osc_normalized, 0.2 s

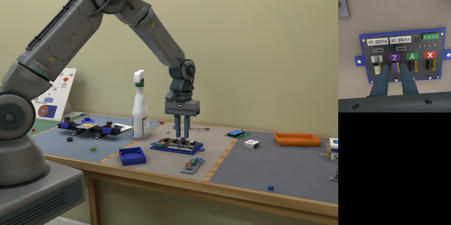R 561 -188 48, 0 0 -100, -18 98 0, 19. Base. Camera -357 -737 382, 81 53 -23, 55 -84 -1

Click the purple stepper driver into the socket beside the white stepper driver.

[0.000, 0.000, 0.000, 0.000, 0.000, 0.000, 0.83, 0.000, 0.000, 0.000]
